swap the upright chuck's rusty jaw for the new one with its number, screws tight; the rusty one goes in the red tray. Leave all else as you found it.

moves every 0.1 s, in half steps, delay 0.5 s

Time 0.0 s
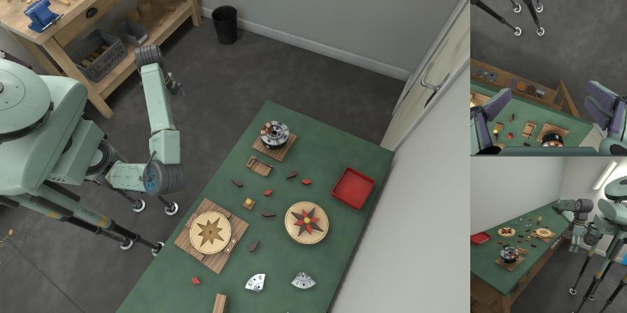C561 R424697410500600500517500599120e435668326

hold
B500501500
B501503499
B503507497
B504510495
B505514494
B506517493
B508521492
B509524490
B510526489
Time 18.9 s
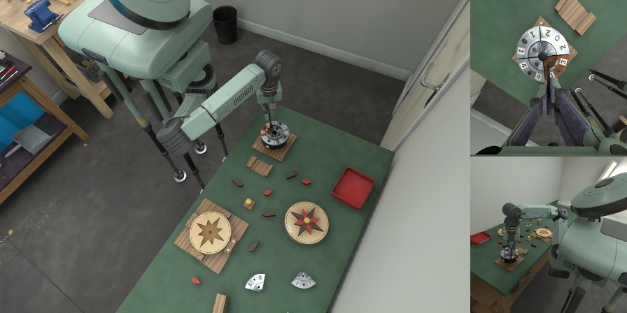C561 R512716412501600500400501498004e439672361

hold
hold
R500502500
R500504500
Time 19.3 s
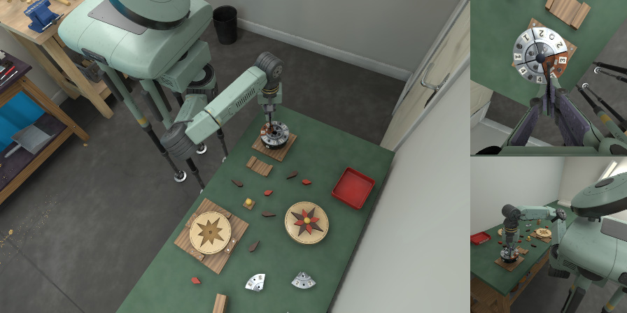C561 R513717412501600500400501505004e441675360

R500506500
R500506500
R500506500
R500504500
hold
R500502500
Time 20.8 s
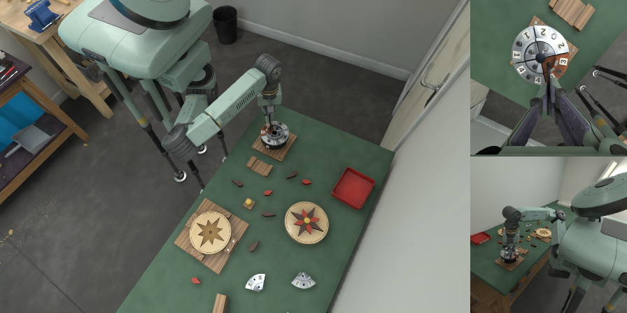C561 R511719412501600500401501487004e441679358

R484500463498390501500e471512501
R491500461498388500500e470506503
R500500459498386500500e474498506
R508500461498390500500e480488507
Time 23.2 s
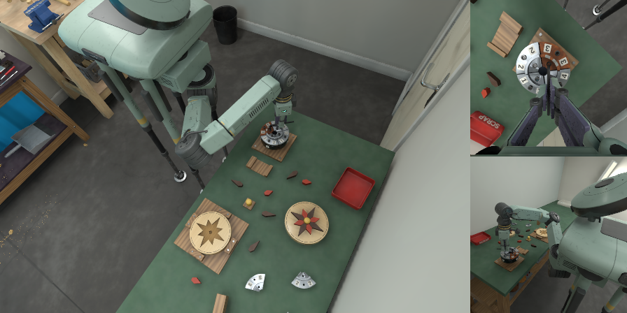C561 R522719404500600499478501598004e451685356

R497498462500604500500e454450517
R490500458500618500500e448456518
R481500462500620500500e446464517
R473500467500622500500
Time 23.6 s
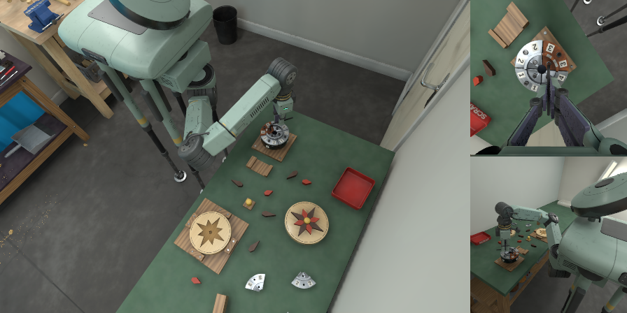C561 R523717403501600500482500598004e451685356

R468500473500620500500e447478516
R461500482500620500500e448490512
R457500489500622500500e450496510
R457498500500622500500e455502507
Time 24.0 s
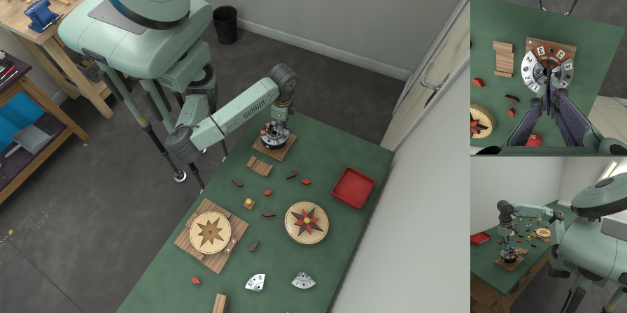C561 R521717395500600499558501581004e441676359

R459500508502620500500e461504509
R463500516502620500500e465500510
R467500523502616500500e471498509
R472500530500616500500e483504502
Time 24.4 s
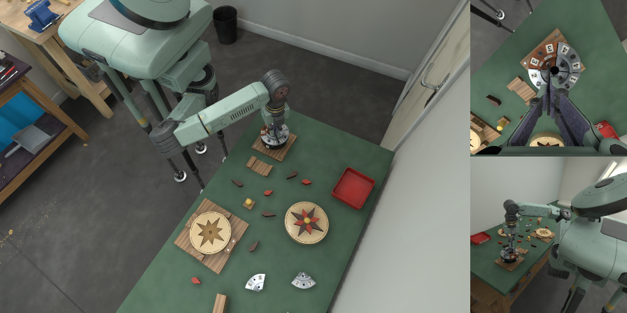C561 R513717391500600499600500508004e429673362

R479502534500614500500e494504500
R486500538502616500500e502500500
R496500540502614500500e511496499
R504500540502614500500e519492499
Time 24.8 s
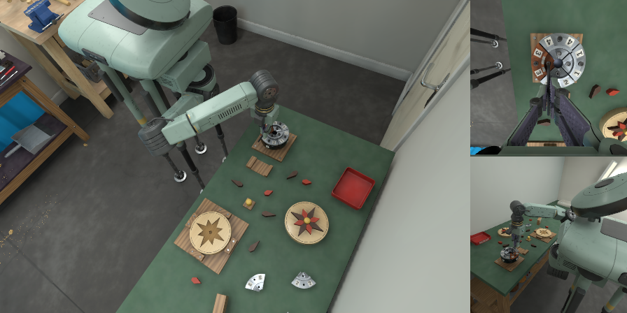C561 R505717394500600500571500430004e422673364

R511500538500610500500e528490497
R516500535500610500500e534492494
R523498531502612500500e538486497
R531500524502614500500e545492495
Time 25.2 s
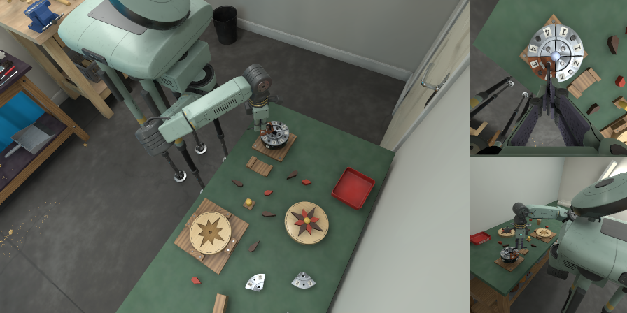C561 R502717402500600500498500400004e421673364

R538500520500618500500e557504487
R540502512500616500500e558518482
R536500503500602498500e549520485
R527500499500580498500e526502496
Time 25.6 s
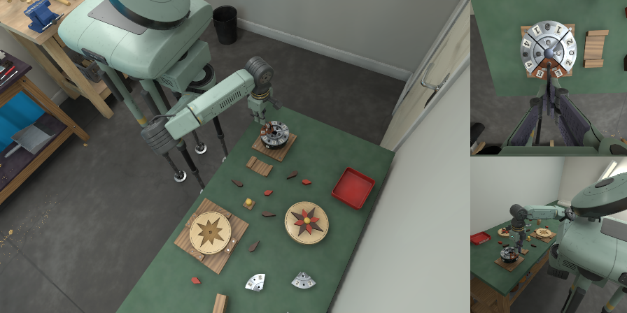C561 R505717409500600500427500431004e428670364

R515500498498546500500e508492502
R504502499500518500500
R500504500
R500504500
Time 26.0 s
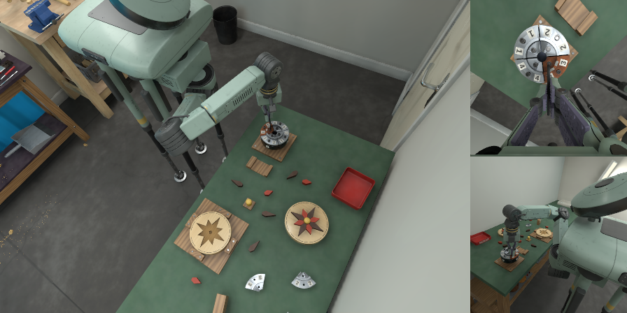C561 R513717412500600501400500504004e440672361

R500504500
R500504500
R500504500
hold
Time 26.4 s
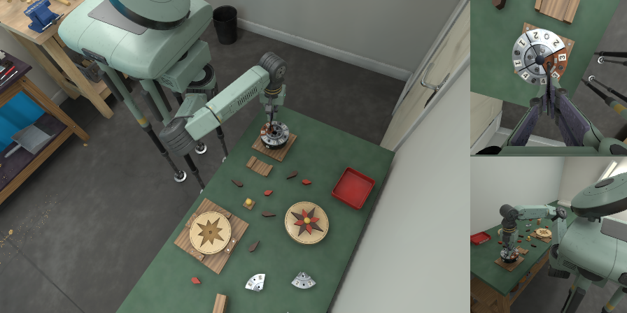C561 R515718411501600500403501525004e441672361

hold
hold
R491500502500474500500
R481500503500444500500
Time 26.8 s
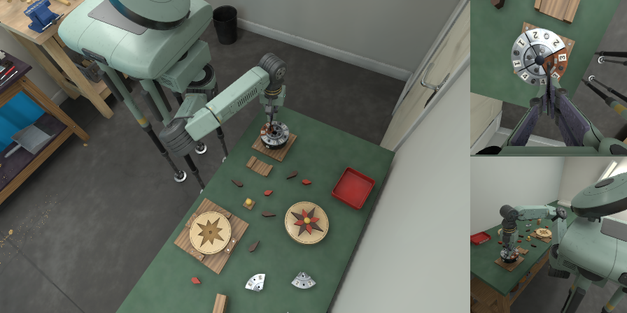C561 R515718411501600500403500525004e441672361

R469500500500412500500
R463500493500392500500e496564474
R461500484500382500500e486560480
R465500477500384502500e474542487
R472500470500388502500e468522496
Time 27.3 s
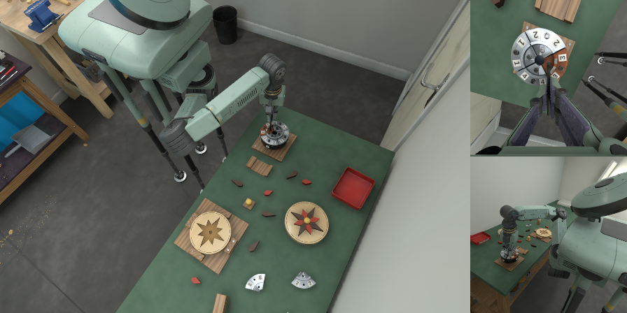C561 R514718412501600500401501513004e441675360

R479500468498390501500e475526494
R484502463498390500500e476522498
R493502461498388500500e470506503
R500500461498390500500e469490509
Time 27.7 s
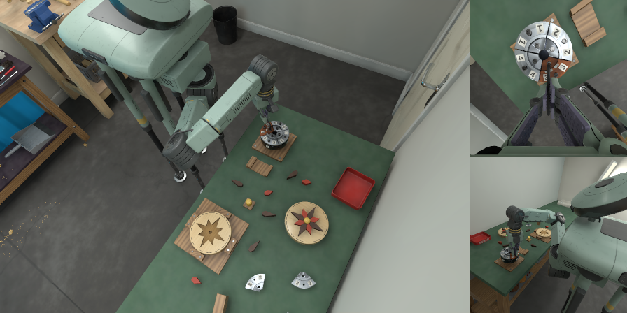C561 R506718410501600501420501441004e438687355

R507500463498392500500e479484509
R515500465498390500500e481472512
R523500467498386500500e491466512
R532500473498384500500e499460512
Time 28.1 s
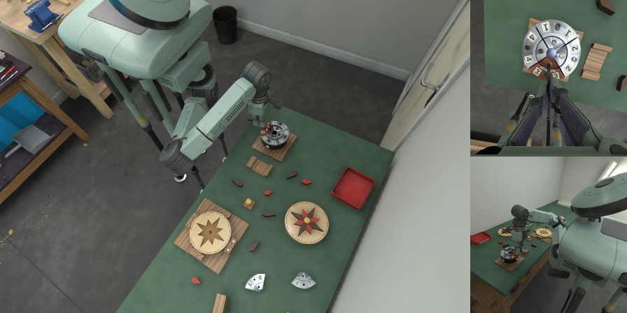C561 R502718403500600501486501401004e432691355

R536500478498382500500e513468507
R541500485499380498500e524478504
R543500494499378498500e536496495
R542500504499380498500e543504492
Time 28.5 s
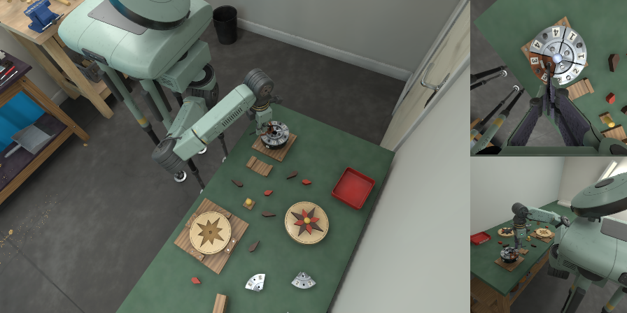C561 R504718395499600501561502421004e428687357

R542500513500378498500e545500495
R538500522500378498500e547504495
R530500528500380498500e539498500
R524500535500380498500e537502499
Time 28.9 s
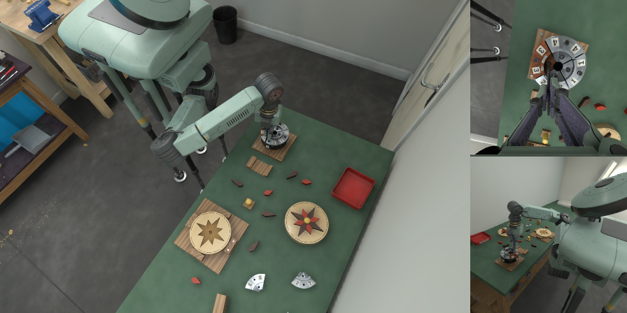C561 R512718391498600500600502493004e433682358

R515500539500382498500e531498501
R507500539500388498500e532514496
R501500535500404500500e533526492
R498500524502432500500e529528493
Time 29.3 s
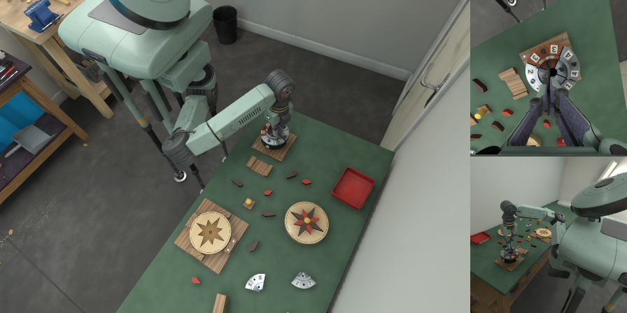C561 R520718394499600499569501572004e443682357

R497496512502464500500
R500492500502498499500
R503492486502536500500
R502494476500568500500
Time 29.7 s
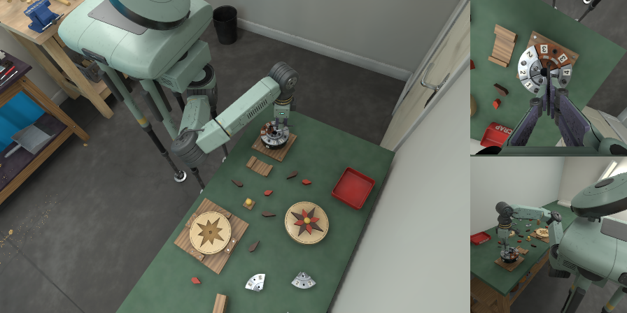C561 R523718402501600498495502600004e450684356

R498496467500594500500
R491498461500612500500
R483500461500620500500
R476500465500622500500
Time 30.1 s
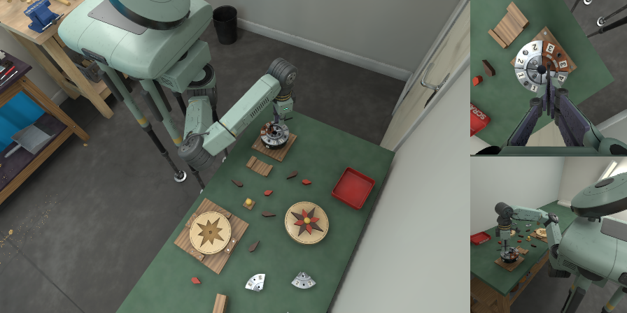C561 R522717404501600500477500597004e451685356

R468500471500622500500e444476517
R462500480500620500500e450492510
R460500488500620500500e453500507
R457500498500620500500e454496511
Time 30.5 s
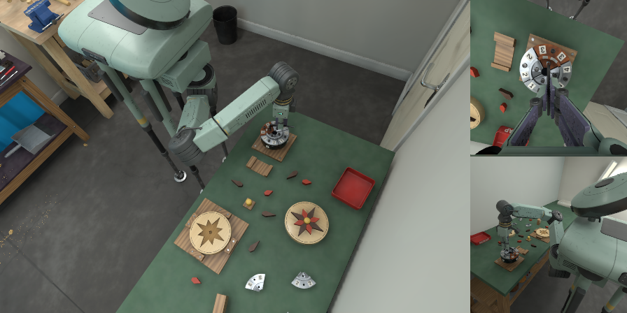C561 R522717397500600499544501590004e441676359

R457500506502622500500e458500510
R461500515502622500500e465502510
R466500522502618500500e474504506
R472500530500616500500e483504504
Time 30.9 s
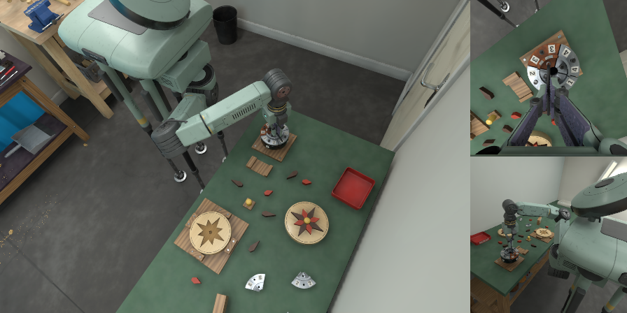C561 R515717391500600499597500524004e430673362

R477500533500614500500e491500504
R484500537502616500500e500502500
R495500538502612500500e510494500
R502500540502614500500e519494497
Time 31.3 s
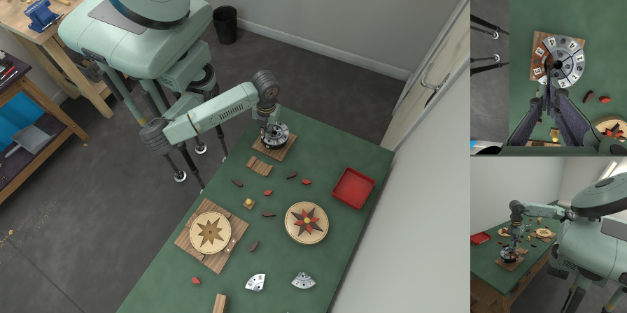C561 R506717393500600500581500441004e422673364

R509500537502610500500e528494495
R517500537500614500500e533486498
R525500533500616500500e540486498
R531500526500616500500e548498491
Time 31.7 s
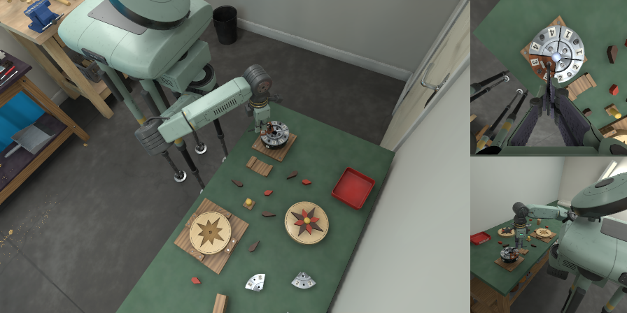C561 R502717400500600500511500401004e421673364

R535500517502616499500e555512485
R541500510502620499500e557514485
R538500505500606500500e551514486
R529500499500584500500e529496499
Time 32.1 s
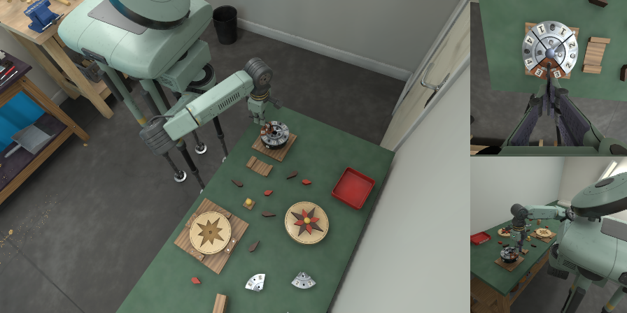C561 R504717408500600500436500423004e428670364

R519500497500556500500e508484508
R507500498
R500504500499506498500
R500506500
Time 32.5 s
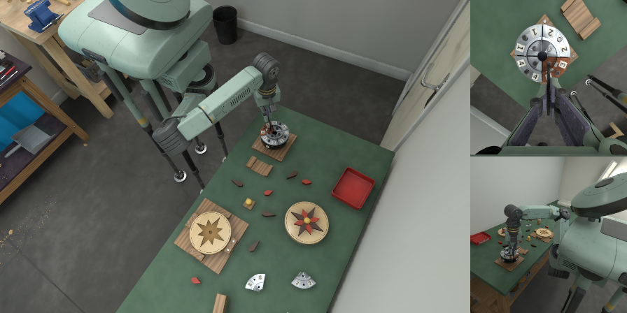C561 R512717412500600501400501496004e440672361

R500506500500500500500
R500504500
R500504500
hold
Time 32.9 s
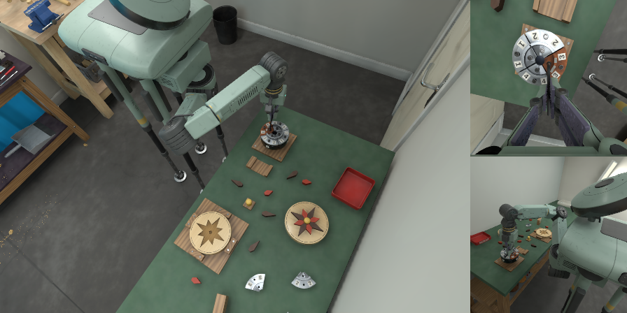C561 R515717411500600500404500529004e440670362

hold
hold
R491500502500476500500
R483500504500448500500
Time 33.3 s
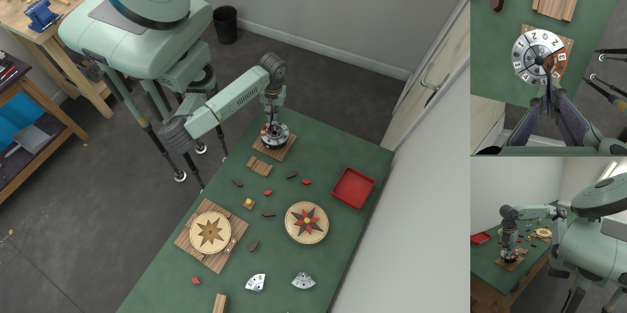C561 R515718411501600500404501529004e440670362

R471500501500418500500
R464500495500400500500
R464500489500390502500e486548480
R466500481500388502500e461510500
